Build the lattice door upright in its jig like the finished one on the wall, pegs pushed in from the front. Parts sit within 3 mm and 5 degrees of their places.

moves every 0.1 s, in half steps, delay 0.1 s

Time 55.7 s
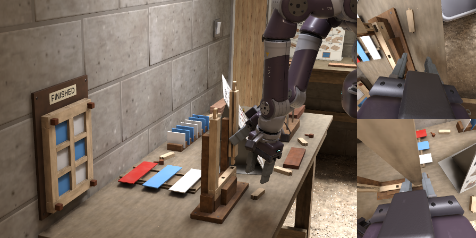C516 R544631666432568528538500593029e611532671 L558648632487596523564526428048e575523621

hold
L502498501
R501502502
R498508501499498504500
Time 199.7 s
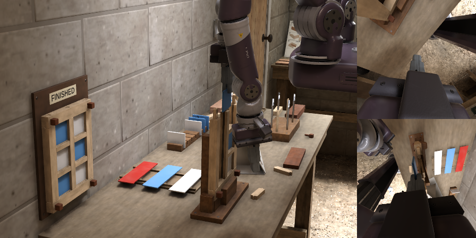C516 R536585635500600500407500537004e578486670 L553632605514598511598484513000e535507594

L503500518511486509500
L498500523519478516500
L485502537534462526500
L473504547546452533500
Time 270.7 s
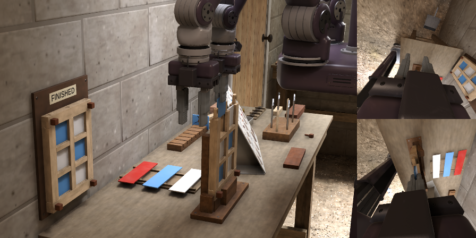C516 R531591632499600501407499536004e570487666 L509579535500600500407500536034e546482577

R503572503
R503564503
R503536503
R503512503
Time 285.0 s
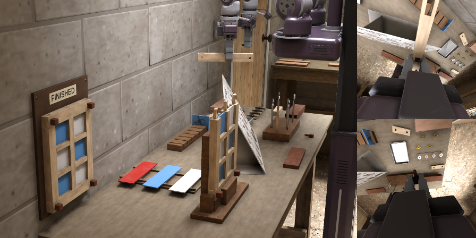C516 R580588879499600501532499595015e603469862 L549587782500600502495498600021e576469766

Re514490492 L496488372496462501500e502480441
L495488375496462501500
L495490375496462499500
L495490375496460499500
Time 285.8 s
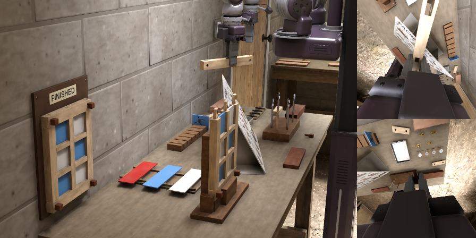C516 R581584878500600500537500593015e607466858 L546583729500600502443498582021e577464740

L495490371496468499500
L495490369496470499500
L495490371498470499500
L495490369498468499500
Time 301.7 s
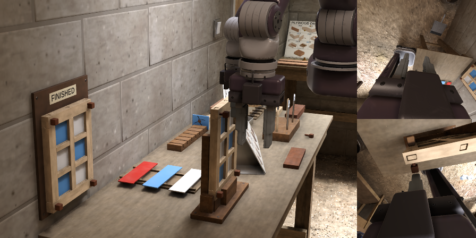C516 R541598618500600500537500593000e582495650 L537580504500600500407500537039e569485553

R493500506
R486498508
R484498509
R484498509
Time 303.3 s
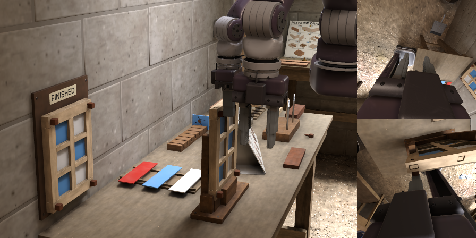C516 R536598620503600500536499593000e577499652 L539580504500600501407500537039e568485553

hold
hold
R487500506
R504496501500502508540
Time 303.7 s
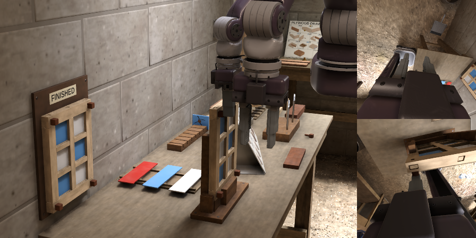C516 R536598620503600500536499593000e577499652 L539580504500600501407500537039e568485553

R513474501500502506540
R523452508501500504528
R544456546502502501500
R559476587
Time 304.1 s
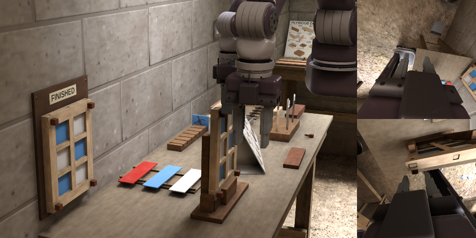C516 R537593621500600499537501593042e581492653 L536581505501600500407501537039e568485553

R564500613500500500500
R562518618499496498500
R560530620499494498500
R558534619502492499500
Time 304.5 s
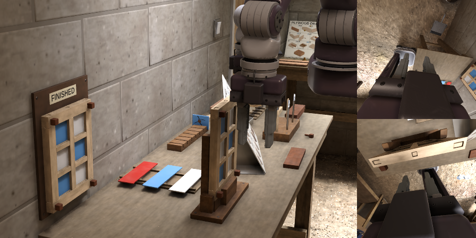C516 R550592641500600499537501593042e587481663 L538580505500600501407500537039e569485553

R559536616502494499500
R563536615502494499500e485498550 Le499504498
R565538617
R563538617
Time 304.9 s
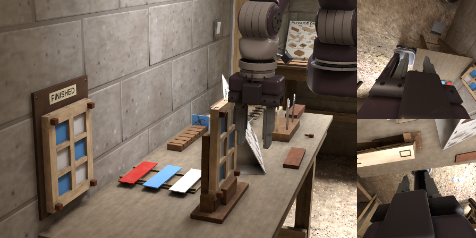C516 R562600665500600499533501595042e586479675 L537580504500600501407500537039e569485553

R562538618e490524577 Le499500498
R562538618500504500500
R560538614499508498500
R560536612499512498500
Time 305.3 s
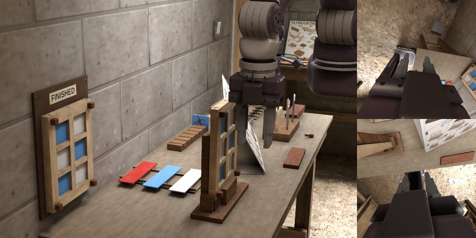C516 R575609690499600500533500594042e582483691 L537580505500600501407500537039e568485553

R559536615502514499500
R560538612502516501500
R560540612502518501500
R560540612502518499500
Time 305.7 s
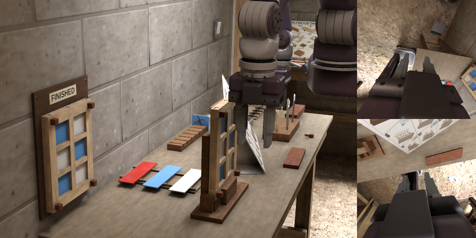C516 R588617714500600499542501591042e586491717 L537580505500600501407500537039e568485553

R560538614502516499500
R560538612502514499500
R560540614504510499500
R560538612504508499500
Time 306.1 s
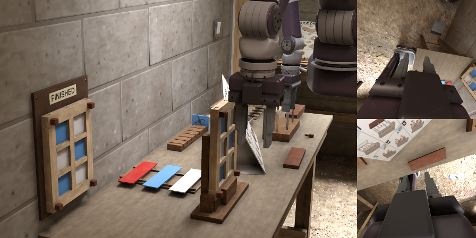C516 R601625738499600498552502585042e600499741 L537580505500600501407500537039e568485553

R561538616
R560540614502500499500
R560540614
R561538616500496500500
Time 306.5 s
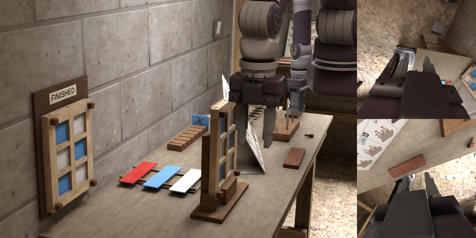C516 R614634762500600499555501584042e617508756 L537580505500600501407500537039e568485553

R562538620501494502500
R565542617502494501500
R564544613504494499500
R564548611
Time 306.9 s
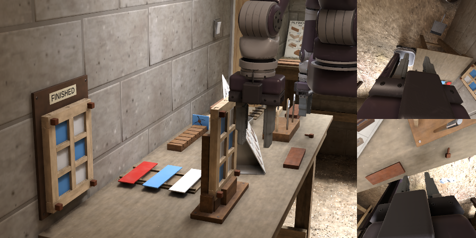C516 R627642785499600499552502585042e630519765 L537580505500600500407500537039e568485553

R557552601
R549558588502504499500e531642456 Le500498500
R533558559
R523556531502504499500
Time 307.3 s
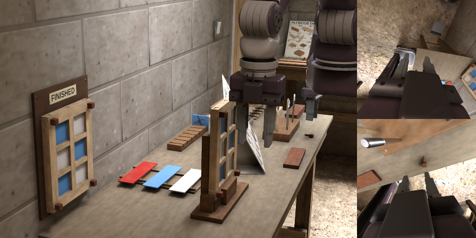C516 R639653806499600499551501586042e639539767 L538580505500600500407500537039e568485553

R509534510
R503512503
R501502502
hold
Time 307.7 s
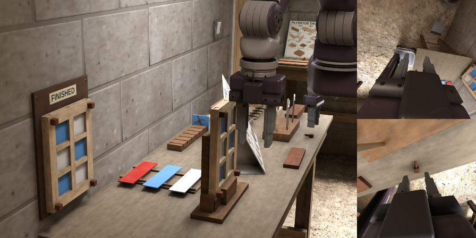C516 R642660810499600499553501585042e640554762 L538580505500600500407500537039e568485553

R500504500
R500524500500502500500
R500548500500504500500
R500556500500504500500
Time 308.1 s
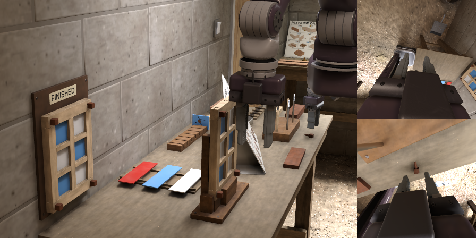C516 R642662811500600500553501585042e640556762 L538580505500600500407500537039e568485553

R501548502
R500534500
R499520498502500499500
R500508500
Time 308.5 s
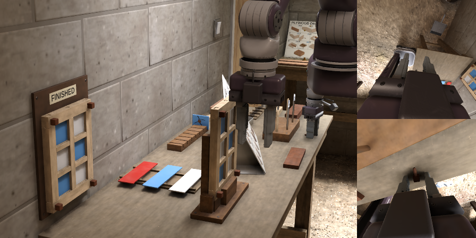C516 R642673811500600499554501584042e640569760 L538580505500600500407500537039e568485553

R500506500
hold
hold
R500504500
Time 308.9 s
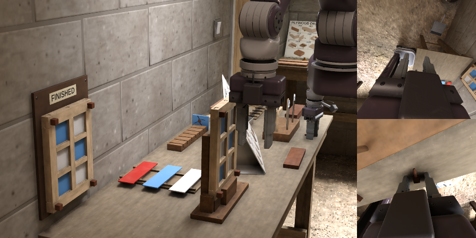C516 R642673811500600500555500584042e640570759 L538581504500600500407500537039e568485553

R500502500498500501460
R500502500498500501460
R499502498498500501472
hold
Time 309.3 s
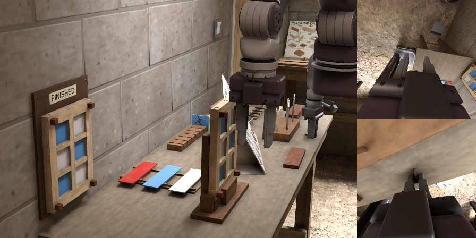C516 R642673811500600500555500584015e640570760 L538580505500600500407500537039e568485553

hold
Re502490506
hold
hold
hold
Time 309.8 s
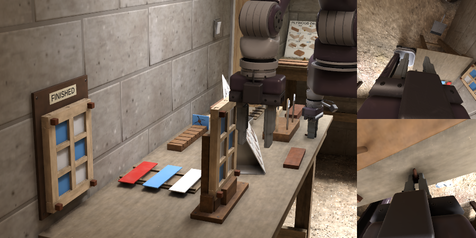C516 R642673811500600500555500584015e640569760 L538580505500600500407500537039e568485553

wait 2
R498472492
R491442482500498500500
R471422456500492500500e484370517
R453422422498488501500e471364502 Le501504502
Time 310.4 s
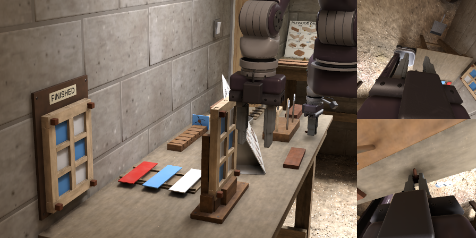C516 R641668810500600501554500584015e640560762 L538580505500600500407500537039e568485553

R442426402498490501500
R439436390
R437438393498502501500
R437446391496506501500
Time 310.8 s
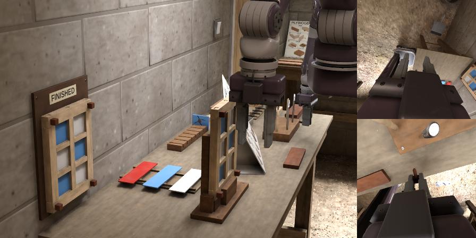C516 R629653791500600501549499587015e632534760 L537580505500600500407500537039e569485553

R436448387496508501500
R436450389498510501500
R437450391498510501500
R434450390498508501500
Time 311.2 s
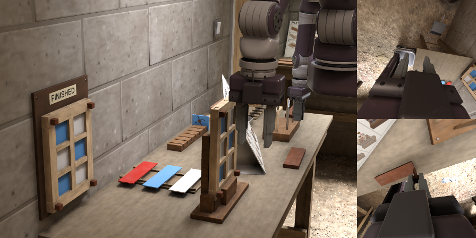C516 R615642768500600501554499584015e620518751 L537580505500600500407500537039e568485553

R437452391
R437450391
R437450391
R437450393498496499500
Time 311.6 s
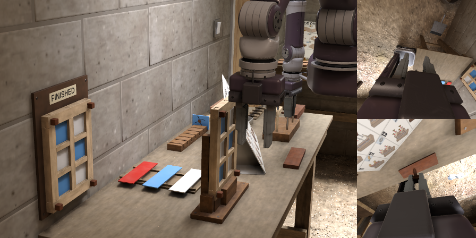C516 R601632744500600501557499582015e606505737 L537580505500600500407500537039e569485553

R439448392498494501500
R439448392498492501500
R441448390496490501500
R444448389496488501500
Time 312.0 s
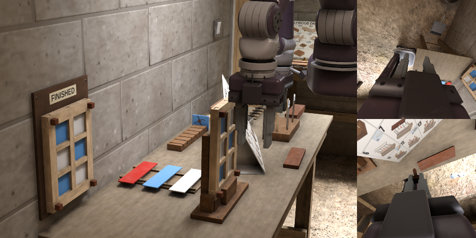C516 R588621721500600501554499584015e593495717 L537580504500600500407500537039e569485553

R447448390496488501500
R451450391498488501500
R463458413498490501500
R475468432498492501500
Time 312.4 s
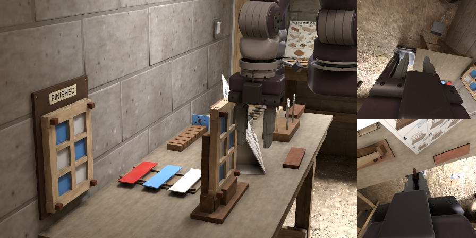C516 R576611697500600501547499588015e584485696 L537580504500600500407500537039e569485553

R481474447496494501500
R484476448
R484476450498496501500
R486480456498496501500
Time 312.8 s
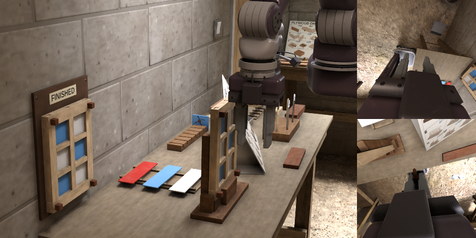C516 R572605683500600500543500590015e580479685 L537580505500600500407500537039e569485553

R487482460500496500500
R487484462500496500500e512490470 Le499500496
R486482463500496500500
R489482468502496499500
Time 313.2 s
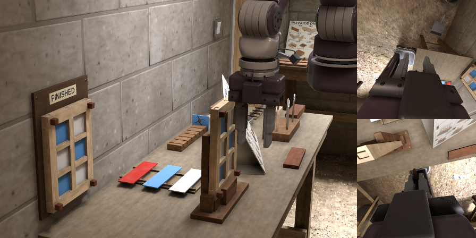C516 R569602674500600499540501592015e580476678 L537580504500600500407500537039e568484553

R485480461500496500500
R469484446
R454488444500498500500
R452502470500498500500
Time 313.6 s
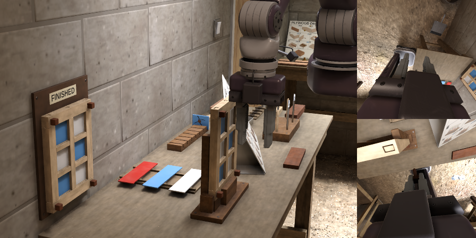C516 R564598665500600500538500593015e584475673 L537580505500600500407500537039e569485553

R460512499
R477510508
hold
hold
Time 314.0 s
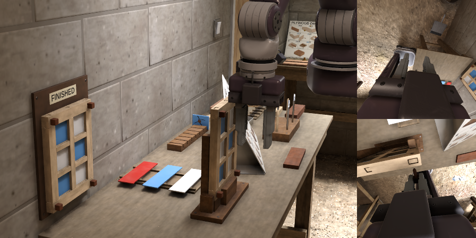C516 R555599661500600500537500593015e581478672 L537581504500600500407500537039e569485553

hold
hold
hold
R502498501
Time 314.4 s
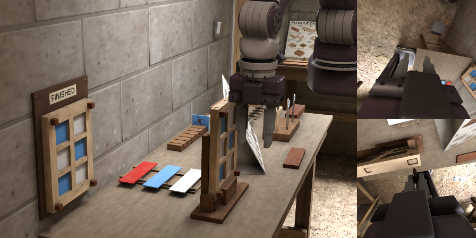C516 R556599661500600500537500593015e581478671 L537580504500600500407500537039e568485553

hold
hold
hold
hold
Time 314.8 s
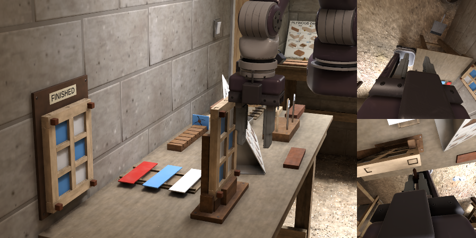C516 R556599661500600500537500593015e581478671 L537580505500600500407500537039e569485553

R495500504
R490502509498498501500
R486502510
R484500509
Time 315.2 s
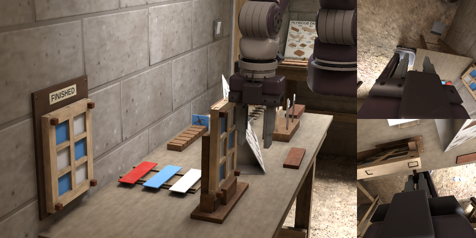C516 R554600662500600499536501593015e580479672 L537580504500600500407500537039e569485553

R484498509
R482498509
hold
hold
